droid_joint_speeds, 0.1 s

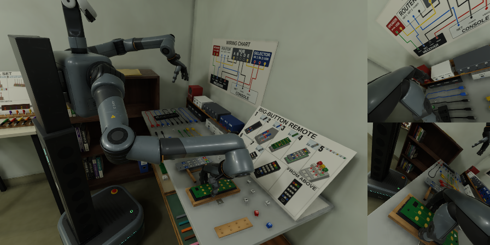R joints -34 56 40 84 101 -98 -99, 219 -626 35, 0 0 -100, 40 91 0, 49, tips 17 14 124, 27 80 125, 6 79 125, -13 40 64. L joints 98 34 -69 77 -113 82 -115, 601 -80 305, 0 0 -100, -100 0 0, 96, tips 17 13 122, 29 -106 123, 6 -107 125, -18 -107 121. Torso joints 626. Camera -232 -870 555, 67 59 -44, 68 -73 6

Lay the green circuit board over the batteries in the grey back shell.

[-0.03, -0.03, 0.03, 0.05, 0.00, 0.04, 0.08, 0.64, 0.000, 0.000, 0.000, 0.000, 0.000, 0.000, 0.000, 0.000, 0.000, 0.000, 0.005, -0.016, 0.00, 0.00, 0.00, 0.00, 0.00, 0.00, 0.00, 0.00, 0.000, 0.000, 0.000, 0.000, 0.000, 0.000, 0.000, 0.000, 0.000, 0.000, 0.000, 0.000, 0.000]
